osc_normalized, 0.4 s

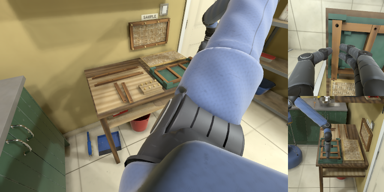R 112 -1170 77, 0 0 -100, 59 81 0, 19, tips 0 -22 176, 15 19 177, -15 19 178. Base. Head -63 42. Camera 89 -85 582, 34 -66 -67, -89 -45 0

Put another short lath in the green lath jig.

[0.008, 0.001, 0.001, 0.000, 0.000, 0.000, 0.95, 0.000, 0.000, 0.000, 0.000, 0.000, 0.000, 0.000, 0.000, 0.000, 0.000, 0.000, 0.000, 0.000, 0.000]
